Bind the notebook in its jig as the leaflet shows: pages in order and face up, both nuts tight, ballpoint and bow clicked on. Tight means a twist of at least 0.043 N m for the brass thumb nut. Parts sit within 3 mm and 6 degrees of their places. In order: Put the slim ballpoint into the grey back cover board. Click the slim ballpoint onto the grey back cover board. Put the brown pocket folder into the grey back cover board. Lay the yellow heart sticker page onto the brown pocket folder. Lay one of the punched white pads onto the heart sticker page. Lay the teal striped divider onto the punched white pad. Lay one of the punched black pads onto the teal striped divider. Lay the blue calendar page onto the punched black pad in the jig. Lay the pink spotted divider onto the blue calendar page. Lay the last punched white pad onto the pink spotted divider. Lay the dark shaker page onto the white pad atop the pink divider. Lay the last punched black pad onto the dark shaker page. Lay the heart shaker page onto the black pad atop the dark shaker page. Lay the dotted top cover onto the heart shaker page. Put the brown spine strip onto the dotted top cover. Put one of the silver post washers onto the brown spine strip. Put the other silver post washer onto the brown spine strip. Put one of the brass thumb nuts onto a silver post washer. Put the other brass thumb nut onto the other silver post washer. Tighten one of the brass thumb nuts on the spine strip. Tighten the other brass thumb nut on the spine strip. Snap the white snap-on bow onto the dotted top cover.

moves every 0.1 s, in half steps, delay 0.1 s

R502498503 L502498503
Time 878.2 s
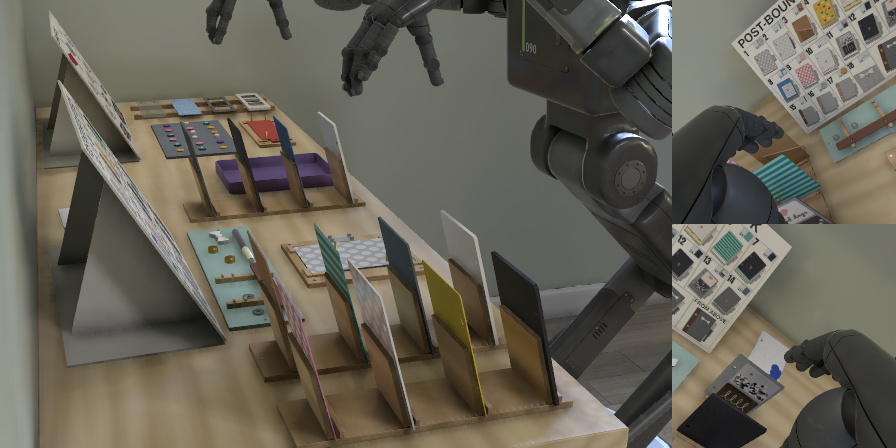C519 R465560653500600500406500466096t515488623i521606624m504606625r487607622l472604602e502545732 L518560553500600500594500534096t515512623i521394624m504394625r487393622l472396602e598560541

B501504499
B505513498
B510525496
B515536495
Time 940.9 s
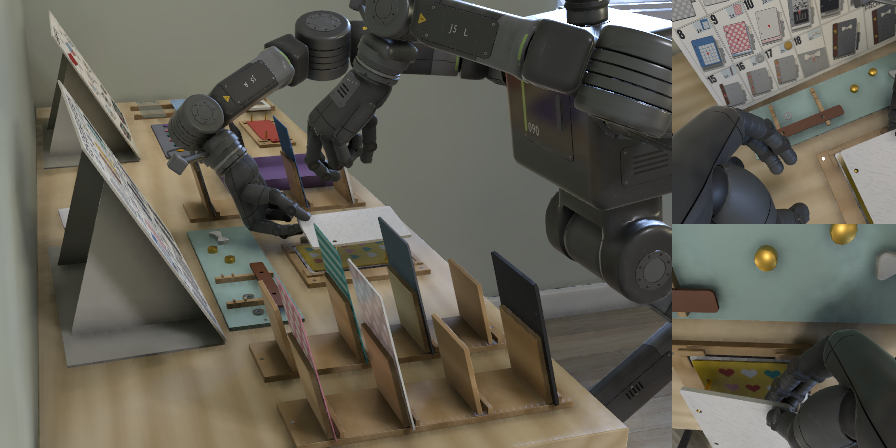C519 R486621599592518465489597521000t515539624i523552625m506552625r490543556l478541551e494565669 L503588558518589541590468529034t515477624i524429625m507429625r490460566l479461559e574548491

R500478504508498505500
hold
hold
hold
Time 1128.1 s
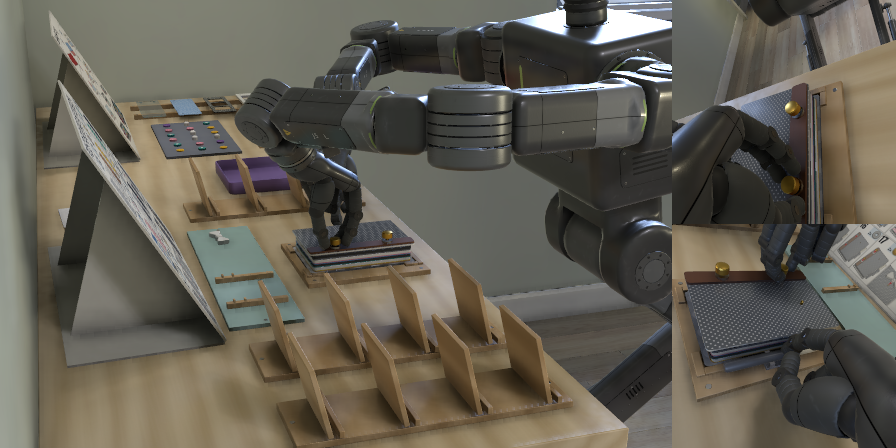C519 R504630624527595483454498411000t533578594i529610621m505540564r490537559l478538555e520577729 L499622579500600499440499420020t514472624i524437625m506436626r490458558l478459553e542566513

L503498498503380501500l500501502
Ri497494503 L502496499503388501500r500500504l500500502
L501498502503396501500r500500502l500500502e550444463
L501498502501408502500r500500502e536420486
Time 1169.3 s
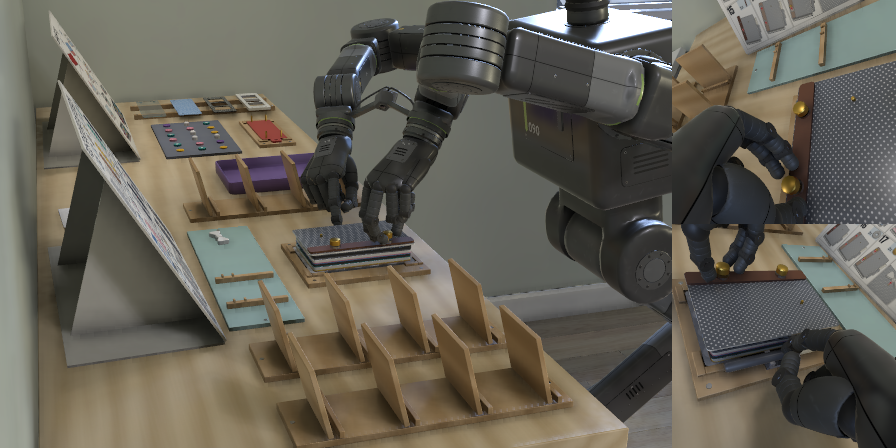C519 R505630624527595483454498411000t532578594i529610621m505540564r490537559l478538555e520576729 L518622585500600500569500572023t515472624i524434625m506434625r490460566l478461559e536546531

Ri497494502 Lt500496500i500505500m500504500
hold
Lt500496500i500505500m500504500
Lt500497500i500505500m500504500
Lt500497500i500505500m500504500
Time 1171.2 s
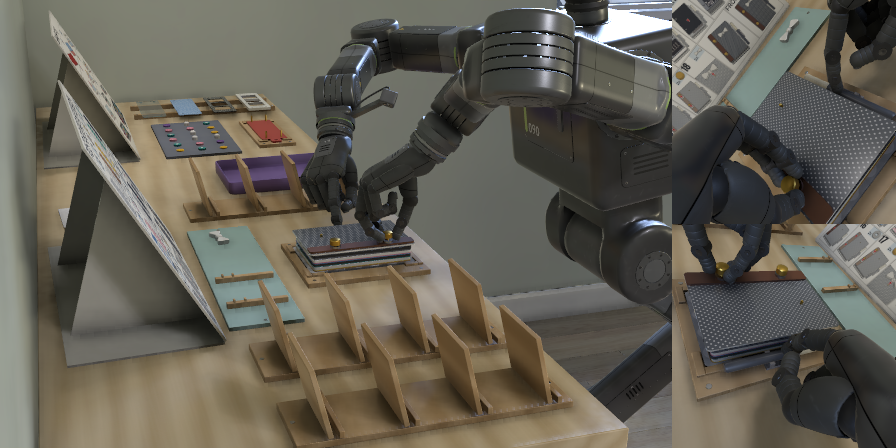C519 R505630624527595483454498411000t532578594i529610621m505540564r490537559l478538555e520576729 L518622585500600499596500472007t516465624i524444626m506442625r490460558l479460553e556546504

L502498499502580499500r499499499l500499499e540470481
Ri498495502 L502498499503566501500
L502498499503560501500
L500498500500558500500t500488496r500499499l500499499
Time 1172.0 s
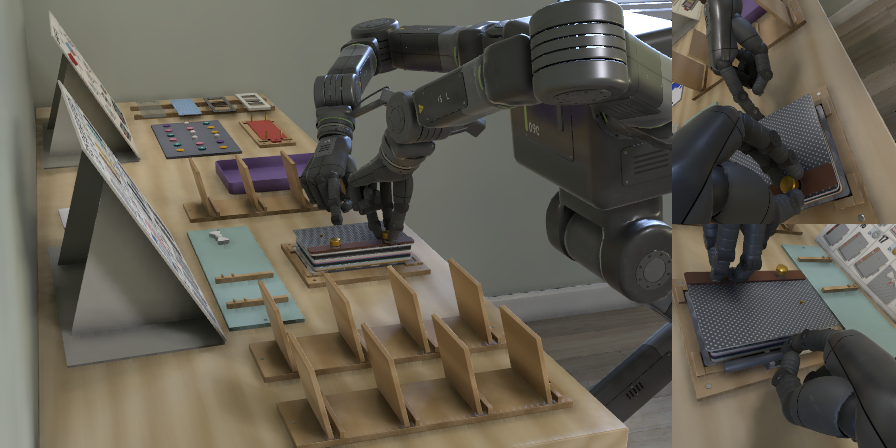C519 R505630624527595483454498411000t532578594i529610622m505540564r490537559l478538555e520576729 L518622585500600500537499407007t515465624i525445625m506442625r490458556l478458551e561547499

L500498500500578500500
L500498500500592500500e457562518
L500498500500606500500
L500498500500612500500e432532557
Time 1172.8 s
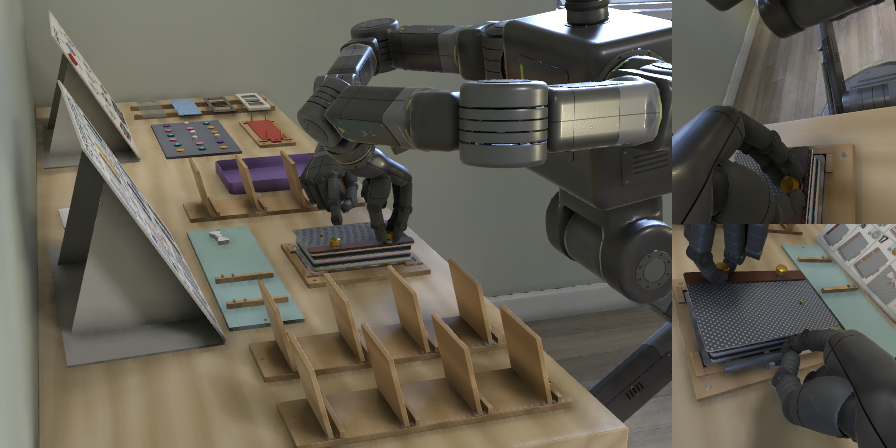C519 R504630624527595483454498411000t532578594i529609621m505540564r490537559l478538555e520576729 L518622585500600501419501441007t515465624i525445625m506442625r490458556l478458551e541563516

L503498501498602501500
L503496501498582501500
L503496501498550501500
Ri497494502
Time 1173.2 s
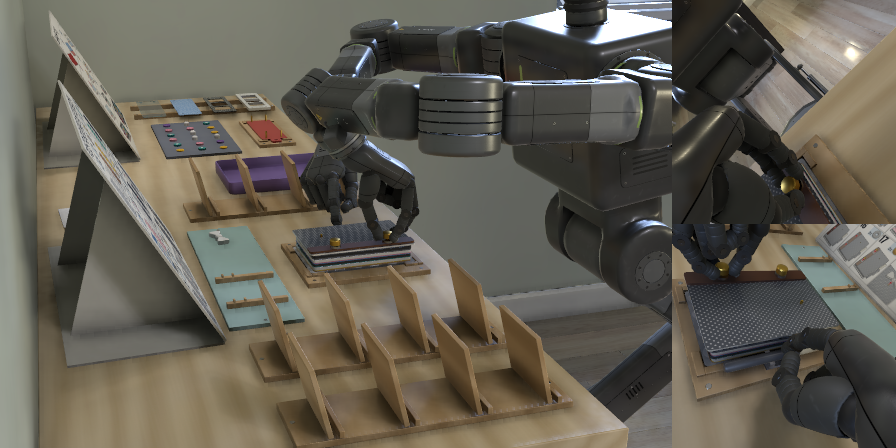C519 R504630624527595483454498411000t532578594i529610621m505540564r490537559l478538555e520577729 L518622585500600501400500499007t516466624i525445625m506443624r490458556l478458551e534564526

hold
hold
Ri497494503 L502498499497496502500t500489496i498505498m500504498r500499500
L502498499497490502500t500496499i499502500m500501500e502492499
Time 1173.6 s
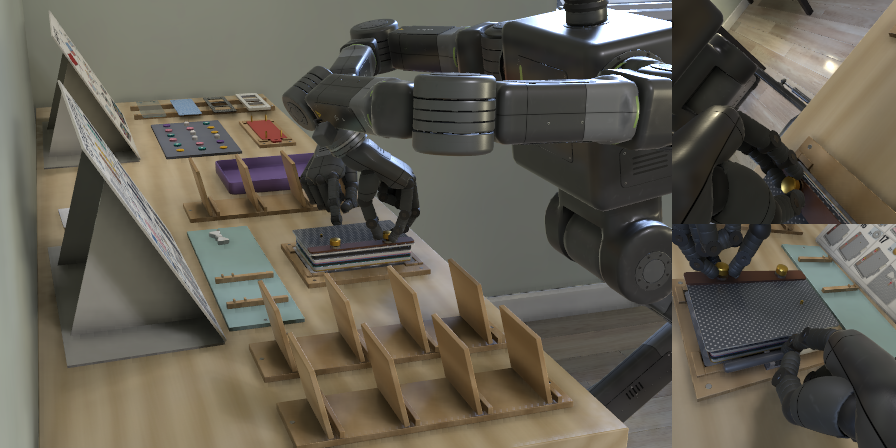C519 R504630624527595484454498411000t532578594i529610621m505540564r490537559l478538555e520577729 L518622585501600501400501504007t516466624i525445625m506443624r490458556l478458551e534564527

L500498500498474501500t500501500i500499500m500499500r500501500
L500498500498456501500t500501500m500499500r500501500
Ri497495502 L502500499500426500500t500502500i500499499m500499499e529500448
L501498497501402502500t500502500i500498500m500498500
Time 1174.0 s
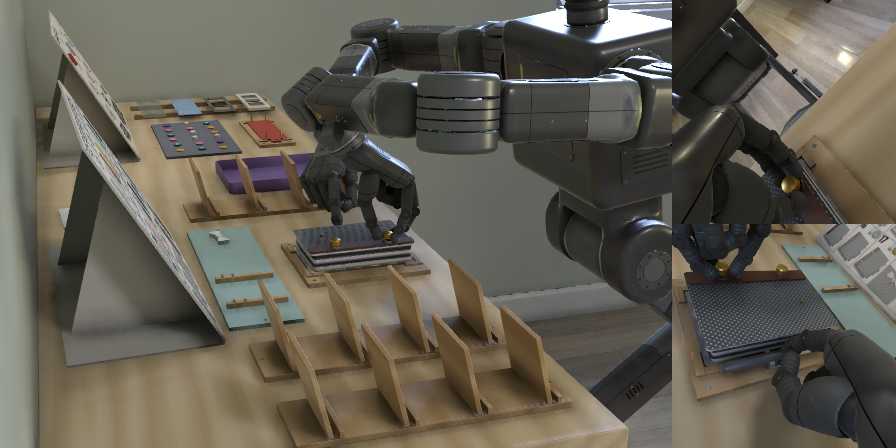C519 R505630624527595483454498411000t532578594i529610622m505540564r490537559l478538555e520576729 L518622585500600500402500483011t515468624i525443626m506441625r490458556l478458551e537564522

L501498497501386502500t500505500i500494500m500495500r500500501l500500501e555490420
Ri497496501 L502498499500382500500t500503500i500492500r500500503l500502504
L503498498500382500500t500501500i499494499m500496500r500501503l501503504
L503498498501384502500i499498500r500501506l501501503e572474430
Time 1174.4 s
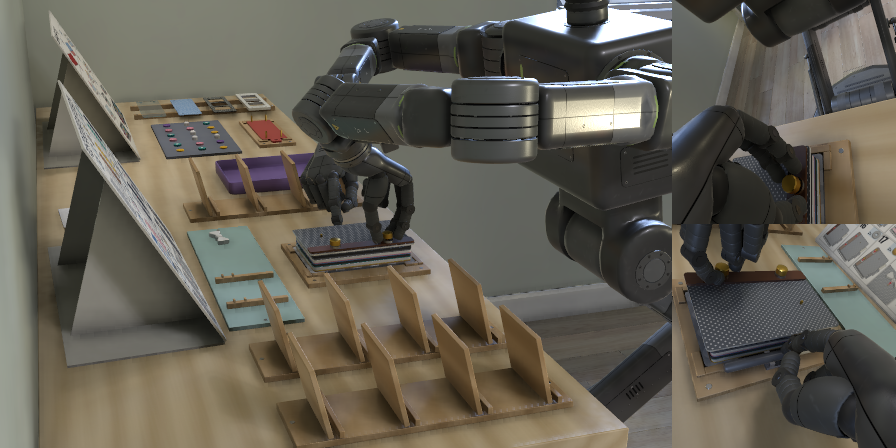C519 R505630624527595483454498411000t532578594i529610622m505540564r490537559l478538555e520576729 L518622585500600499440500420020t515472624i525436625m506437625r490459558l478459553e548562507

Ri497495501 L502498499501386502500r500501505l501502503
L502498499501392502500r500500504l501502503e561442461
L502498499503408501500r500500502l501501503e546428483
Ri497494502 L503498501501430502500r500500502
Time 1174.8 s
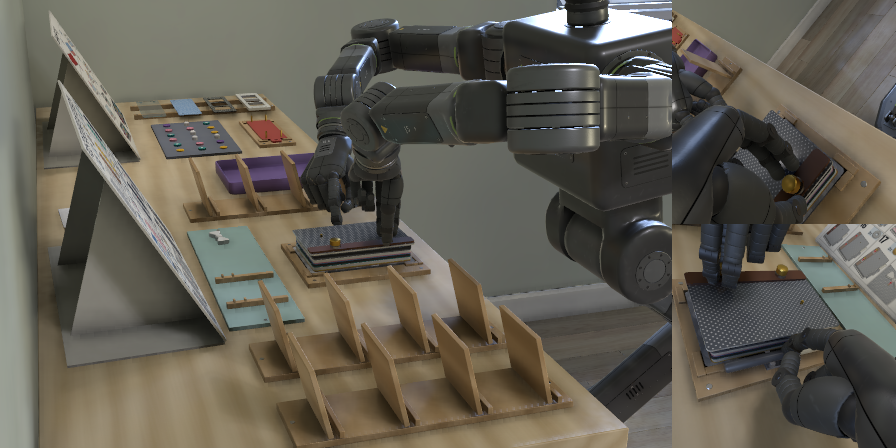C519 R505630624527595484454498411000t532578594i529610621m505540564r490537559l478538555e520576729 L518622585500600499511499401021t515471624i524435625m506435625r490460564l479462557e560551499

L503498501500442500500r500500502e516420518
L503498501500446500500l500499501e510424527
L502498499500446500500e507448519
Ri497493503 L504498500500444500500e502494503
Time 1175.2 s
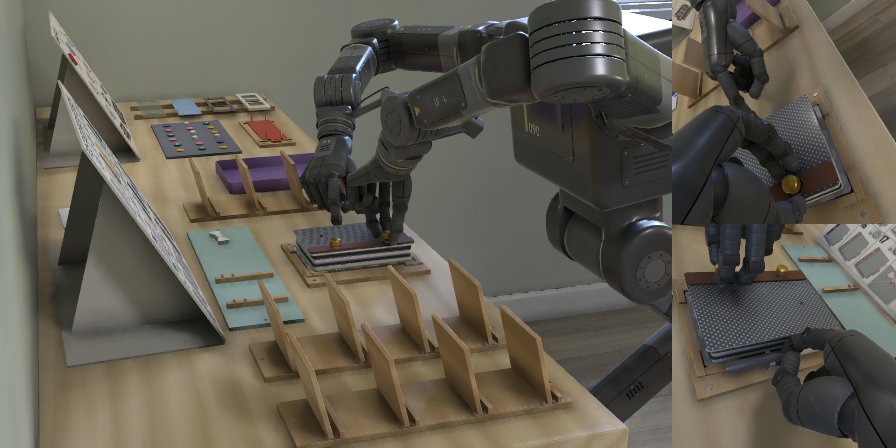C519 R505630624527595483454498411000t532578594i529610621m505540564r490537559l478538555e520577729 L518622585500600500549500413021t515471624i524435625m506435625r490460566l479461559e562538502

L503498501500444500500e497528488
Ri497494503 L500498500500444500500
L499498498500436500500
L500498500500420500500
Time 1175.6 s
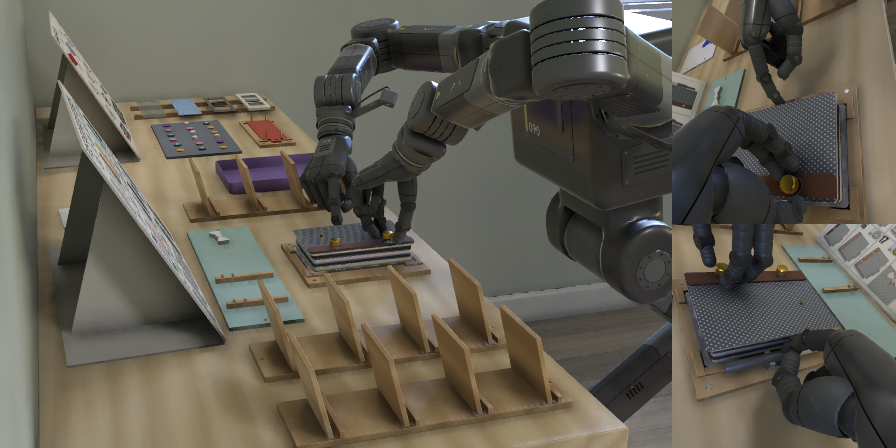C519 R505630624527595483454498411000t532578594i528609622m505540564r490537559l478538555e520576729 L518622585501600500577499437021t515471624i524435625m506435625r490460566l479461559e561543501

Ri498496501 L501498502499406503500e444510543
Ri498494501 L499498503499394503500
Ri498496501 L498498501498386501500e414492593
Ri498495502 L500498500500382500500
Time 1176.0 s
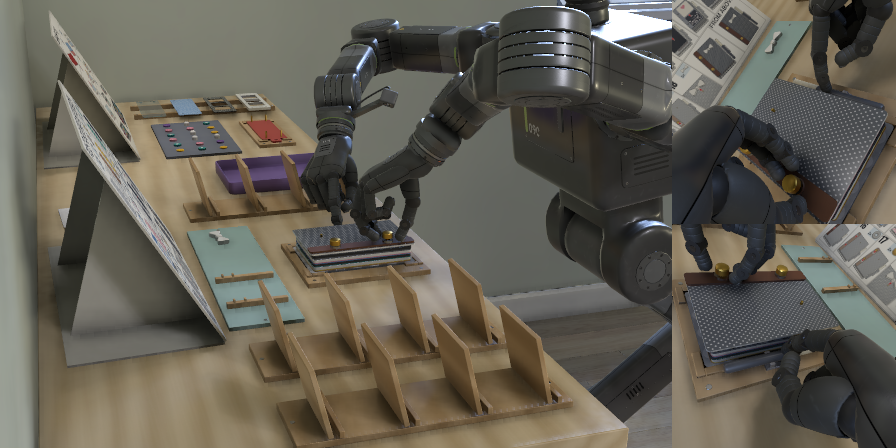C519 R505630624527595483454498411000t532578594i529610621m505540564r490537559l478538555e520577729 L518622585500600500600500496021t515471624i524435625m506435625r490460566l479461559e548545512

L502498499500386500500e431496603
L504500500499400498500
L504500500497422499500
L503500498497454499500
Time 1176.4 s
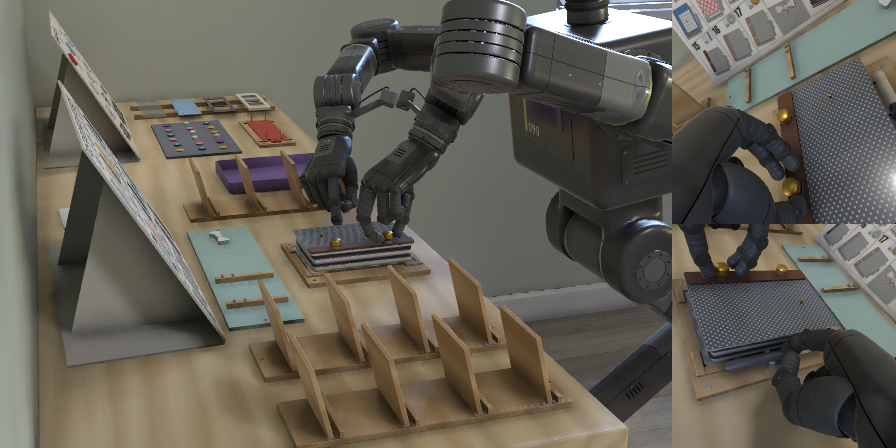C519 R505630624527595483454498411000t532578594i529610621m505540564r490537559l478538555e520577729 L518621585500600501578500562021t515471624i524435625m506435625r490460566l479461559e537545529

Ri497494502
hold
hold
hold
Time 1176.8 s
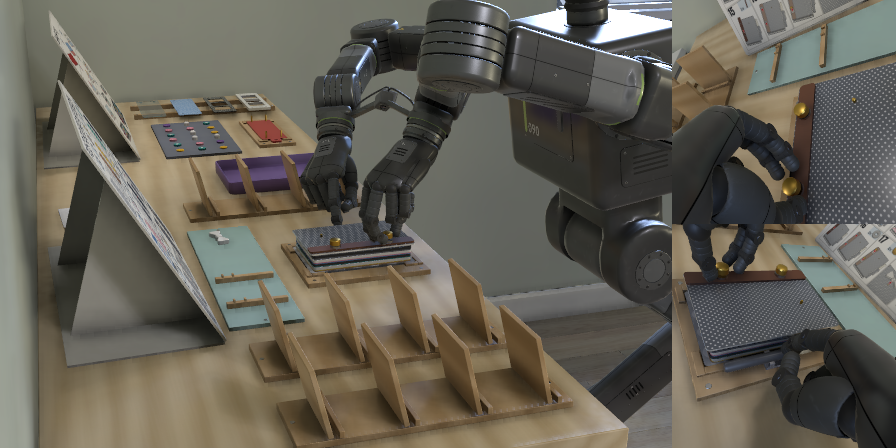C519 R504630624527595483454498411000t532578594i529610622m505540564r490537559l478538555e520577729 L518622585499600500569500572021t515471624i524435625m506435625r490460566l479461559e536546530

Ri497495501 Lt500495500i500505500m500504501
hold
Lt500495500i500506500m500505500
Lt500501500i500506500m500506500
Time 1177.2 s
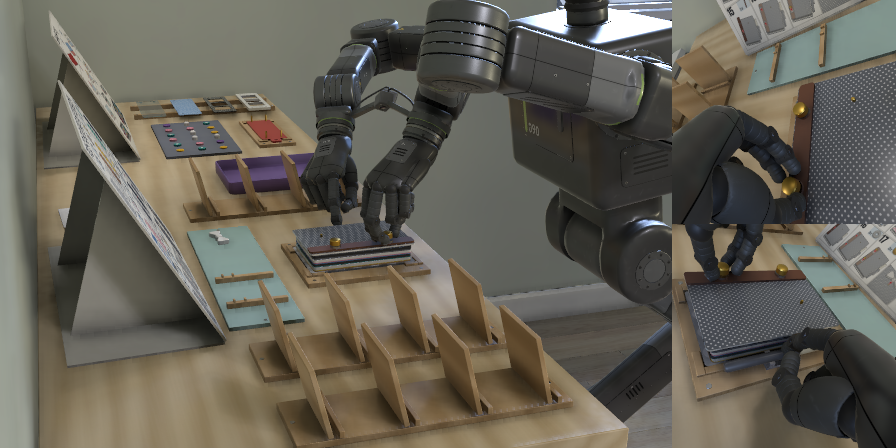C519 R505630624527595484454498411000t532578594i529610621m505540564r490537559l478538555e520577729 L518622585500600500569500572013t515468625i524440626m506439626r490460566l479461559e536546531

Ri497493502 L502498499i500506500m500506500
Li500506500m500505500
Ri496493503 Lt500496499i499503499m500501499
Ri496494503 Lt500490498i499504498m500503498r500500499l500500499
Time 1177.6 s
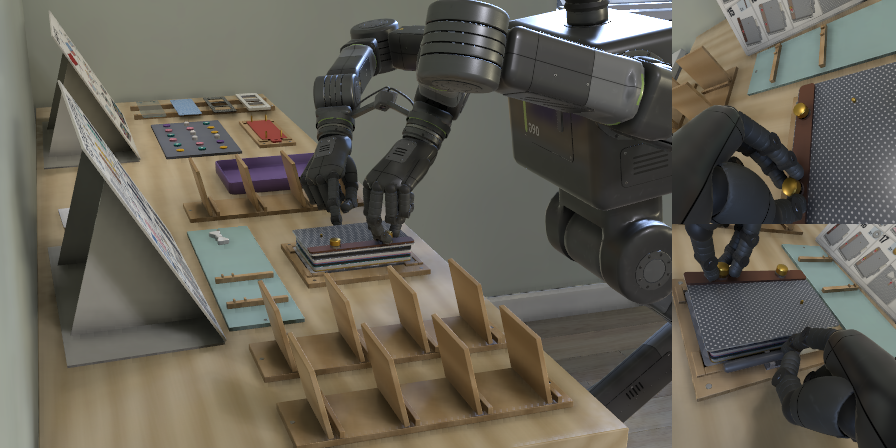C519 R504630624527595483454498411000t532578594i529610621m505540564r490537559l478538555e520577729 L518622585500600500569500572010t515469624i524445626m506443626r490460566l479461559e536546531

Ri496493503 Lt501485496i498506497m500505497r500500497l500500497
Ri497494502 Lt501489497
L502498499500512500500t501491497r500500497l501500497
L502498499500534500500i499506498r500500497
L502498499500564500500r500500497l501499498e528490451
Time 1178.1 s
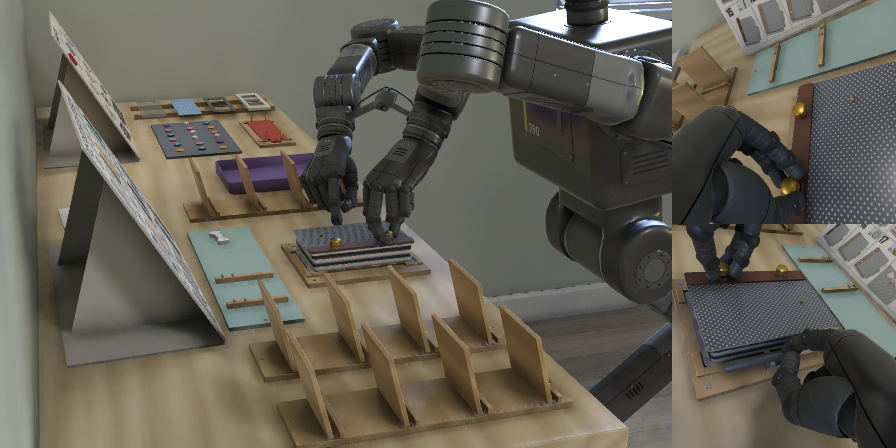C519 R504630624527595483454498411000t532578594i529610621m505540564r490537559l478538555e520577729 L518622585500600500573500568008t515467624i524445626m506444625r490460562l479461556e537546529

L503498498502592499500
L503498498502610499500i499505498r500500497l500500498e565494401
L503498498500616500500t500489497i498505498l500500498
L503498498501614502500t500488496i498506497m499506497r500499497e583504404
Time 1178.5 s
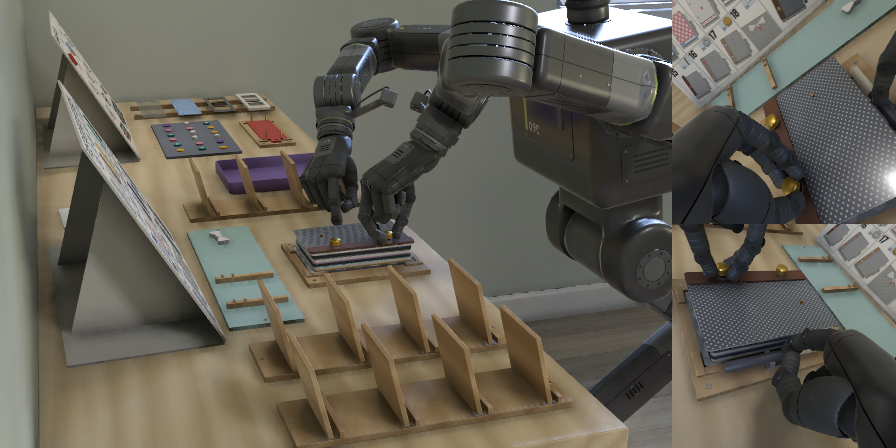C519 R505630624527595483454498411000t532578594i529610621m505540564r490537559l478538555e520576729 L518622585501600500599499514008t516467624i525445626m506444625r491460559l479460553e548545513

L503498498501610502500t500487496i498508497l500499499
L503498498501600502500l500499499
L502498499502582499500r499499499e543476475
L502498499502566499500l500499499
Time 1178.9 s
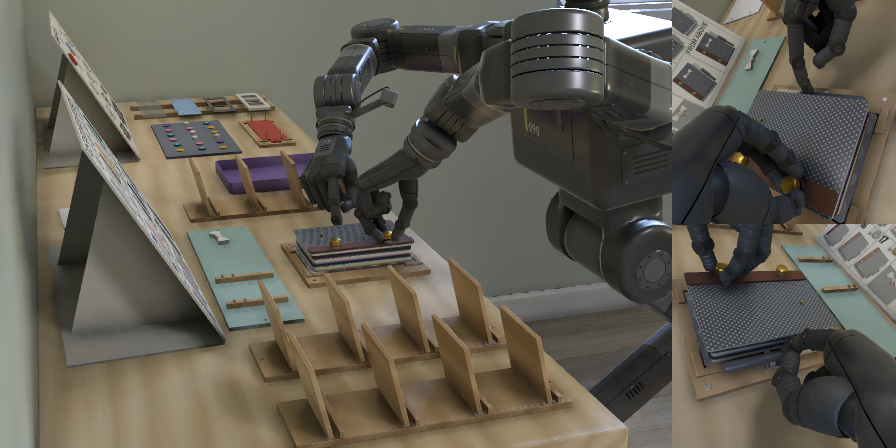C519 R505630624527595483454498411000t532578594i529610621m505540564r490537559l478538555e520576729 L518622585500600499584500446007t516466624i525444626m505444625r491459557l479459552e560544501

L502498499502558499500e514460510
L501498497502556499500r500499499
L499496498500554500500e502512492
L499498498500554500500
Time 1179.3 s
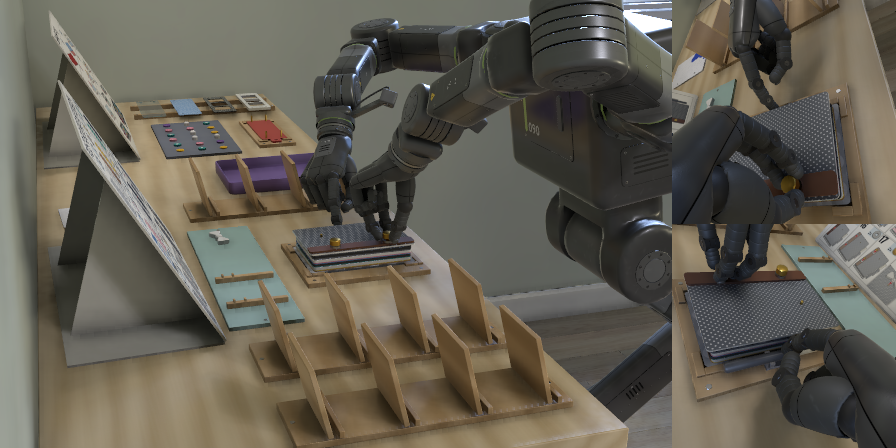C519 R505630624527595483454498411000t532578594i529610621m505540564r490537559l478538555e520576729 L518622585500600500556500417007t516466624i525444626m505444625r490458556l478458551e562539502

L501498497502556499500
L502498499502558499500
L502498499502570499500
L502498499499584498500
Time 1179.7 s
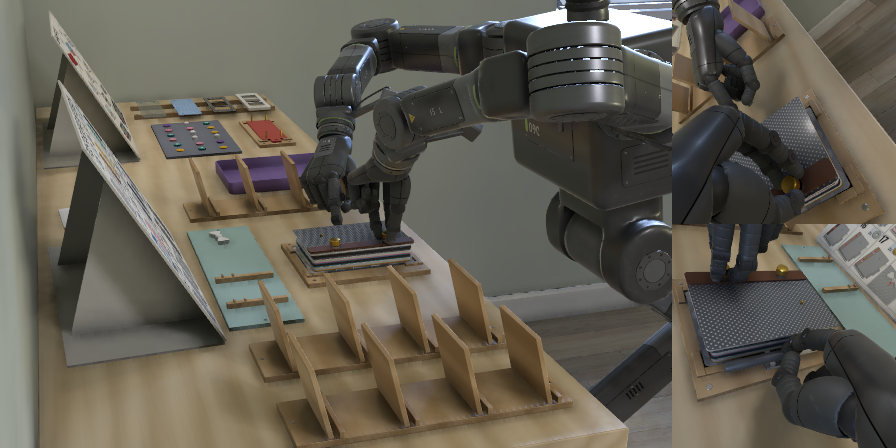C519 R505630624527595483454498411000t532578594i529610621m505540564r490537559l478538555e520576729 L518622585499600500521500402007t516466624i525444626m505444625r490458556l478458551e560553498

L502498499499598498500e447554532
L500498500499610498500
L500496500501616497500e427528568
L502496499501620497500
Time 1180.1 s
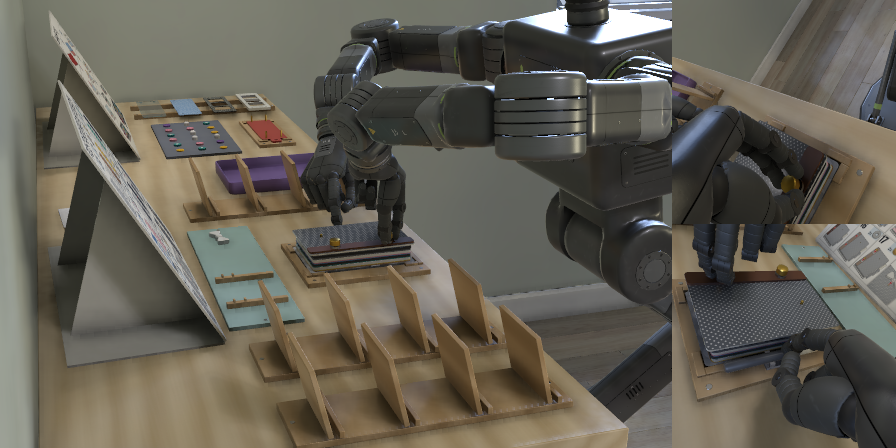C519 R505630624527595483454498411000t532578594i529610621m505540564r490537559l478538555e520576729 L518622585499600500456499410007t516466624i525444626m505444625r490458556l478458551e548562507

L502496499500618500500e432510584
L503498501498618501500t499489496r500499500
L503498501497606499500e451496579
L502496499499590498500
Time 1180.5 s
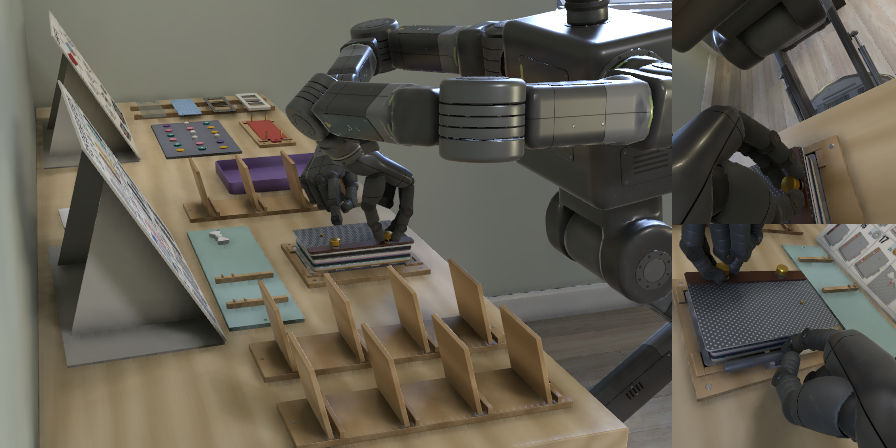C519 R505630624527595484454498411000t532578594i529610621m505540564r490537559l478538555e520576729 L518622585499600501405500469007t515466624i525444626m505444625r490457556l478458551e537564522

L502496499499562498500
L502496499498532501500
hold
hold
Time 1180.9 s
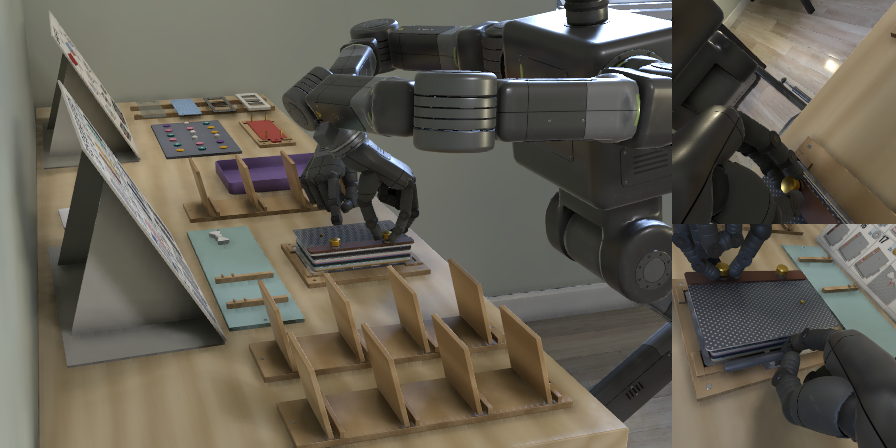C519 R505630624527595483454498411000t533578594i529610621m505540564r490537559l478538555e520576729 L518622585500600500400500504007t515466624i524445626m505444625r490457556l478458551e534563527

hold
hold
hold
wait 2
L502496499500496500500t500494499i499504499m500503499
